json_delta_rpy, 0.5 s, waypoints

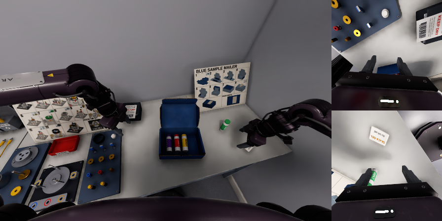R 404 -395 95, 20 13 -97, -88 45 -12, 88. L 424 201 163, 0 -17 -99, 95 -32 6, 60. Base. Head 0 49. Camera 132 -1 625, 66 0 -75, 0 -100 0

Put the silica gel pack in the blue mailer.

{"right": {"position": {"x": -10.7, "y": -82.0, "z": -21.6}, "rotation": {"roll": 6.3, "pitch": 5.1, "yaw": -28.1}}, "left": {"position": {"x": 0.3, "y": 0.4, "z": -0.2}}, "base": {"forward": 0.4, "left": 0.7, "turn_left": 0.0}, "head": {"pan": -0.1, "tilt": -0.1}}
